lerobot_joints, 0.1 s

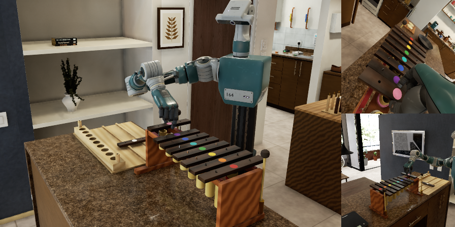R joints 63 58 -46 115 92 -77 -11, 480 -134 224, 1 2 -100, 47 88 2, 15, tips 15 26 124, 15 67 125, 6 45 62, -10 42 56, -22 42 51. Torso joints 876. Base. Camera 1519 431 663, -83 -45 -32, -48 88 1
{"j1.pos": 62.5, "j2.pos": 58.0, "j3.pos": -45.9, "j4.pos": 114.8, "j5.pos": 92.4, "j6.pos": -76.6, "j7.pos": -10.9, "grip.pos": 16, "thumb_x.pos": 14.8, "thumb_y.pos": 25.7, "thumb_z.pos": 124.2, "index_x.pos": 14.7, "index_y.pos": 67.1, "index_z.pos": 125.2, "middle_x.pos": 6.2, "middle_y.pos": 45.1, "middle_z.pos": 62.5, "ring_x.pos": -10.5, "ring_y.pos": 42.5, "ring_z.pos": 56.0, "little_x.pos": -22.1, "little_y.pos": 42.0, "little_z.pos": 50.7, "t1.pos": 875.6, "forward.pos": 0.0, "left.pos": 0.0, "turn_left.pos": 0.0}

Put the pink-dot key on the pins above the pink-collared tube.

{"j1.pos": 62.5, "j2.pos": 57.7, "j3.pos": -46.2, "j4.pos": 114.5, "j5.pos": 92.4, "j6.pos": -76.9, "j7.pos": -10.9, "grip.pos": 0, "thumb_x.pos": 16.0, "thumb_y.pos": 42.8, "thumb_z.pos": 119.9, "index_x.pos": 17.1, "index_y.pos": 51.2, "index_z.pos": 120.8, "middle_x.pos": 6.2, "middle_y.pos": 45.2, "middle_z.pos": 62.4, "ring_x.pos": -10.2, "ring_y.pos": 42.3, "ring_z.pos": 56.3, "little_x.pos": -21.7, "little_y.pos": 42.1, "little_z.pos": 50.5, "t1.pos": 875.6, "forward.pos": 0.0, "left.pos": 0.0, "turn_left.pos": 0.0}
